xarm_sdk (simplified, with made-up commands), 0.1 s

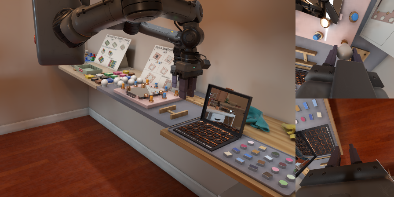R 430 -370 242, 0 0 -100, -95 -32 0, 30. L 663 205 97, 0 0 -100, 88 48 0, 46. Base. Camera -4 -1192 543, 31 89 -33, 95 -31 5
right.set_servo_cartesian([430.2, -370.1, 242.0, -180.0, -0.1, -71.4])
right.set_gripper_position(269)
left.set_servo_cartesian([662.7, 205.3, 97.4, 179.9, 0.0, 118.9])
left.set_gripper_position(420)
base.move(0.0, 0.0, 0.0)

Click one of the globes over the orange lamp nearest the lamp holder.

right.set_servo_cartesian([430.0, -370.1, 241.8, -180.0, -0.2, -71.3])
left.set_servo_cartesian([662.1, 203.2, 77.4, 179.8, 0.0, 119.0])
left.set_gripper_position(333)
